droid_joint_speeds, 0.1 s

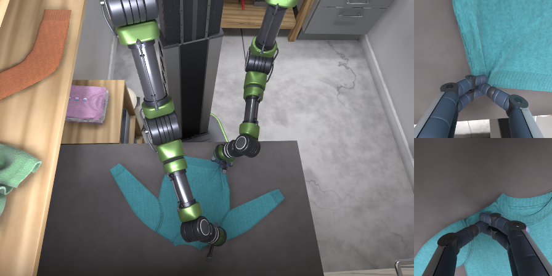R joints -1 25 48 41 -59 102, 628 -150 29, 0 0 -100, -47 -88 0, 0, tips 0 0 140, 12 2 143, -12 2 143. L joints -28 -6 89 40 -84 86, 346 -1 28, 0 0 -100, -47 -88 0, 0, tips 0 -1 140, 12 -1 143, -12 -2 143. Torso joints 766. Base. Camera 688 -274 1186, -37 20 -91, 33 94 7

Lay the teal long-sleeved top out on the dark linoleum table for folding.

[0.00, -0.05, 0.26, -0.07, -0.16, 0.15, 1.00, 0.000, 0.000, 0.000, 0.000, 0.000, 0.000, 0.000, 0.000, 0.000, 0.00, -0.03, 0.18, -0.01, -0.12, 0.10, 1.00, 0.000, 0.000, 0.000, 0.000, 0.000, 0.000, 0.000, 0.000, 0.000, 0.000, 0.000, 0.000, 0.00]
